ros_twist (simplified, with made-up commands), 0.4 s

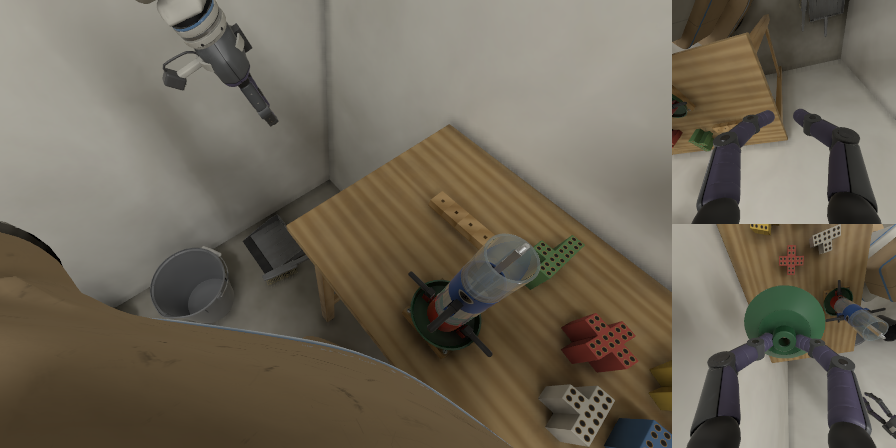R 403 -293 417, 8 7 -99, -71 70 -1, 21, tips 0 -19 145, 0 18 146. L 424 301 232, 26 -22 -94, 64 77 0, 21, tips 0 19 146, 0 -19 146. Base. Head 23 60. Camera 79 27 591, 46 20 -87, 39 -92 0

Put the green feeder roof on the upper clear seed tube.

right_twist: {linear: {x: -0.133, y: 0.214, z: 0.042}, angular: {x: 0.00, y: 0.00, z: 0.00}}
right_gripper: {position: 0.006}
right_thumb: {thumb_x: 0.000, thumb_y: 0.000, thumb_z: 0.000}
right_index: {index_x: 0.000, index_y: 0.000, index_z: 0.000}
left_twist: {linear: {x: -0.001, y: 0.002, z: 0.000}, angular: {x: 0.00, y: 0.00, z: 0.00}}
left_gripper: {position: 0.021}
left_thumb: {thumb_x: 0.000, thumb_y: 0.000, thumb_z: 0.000}
left_index: {index_x: 0.000, index_y: 0.000, index_z: 0.000}
cmd_vel: {linear: {x: 0.000, y: 0.000}, angular: {z: 0.000}}
head: {pan: 0.00, tilt: 0.00}
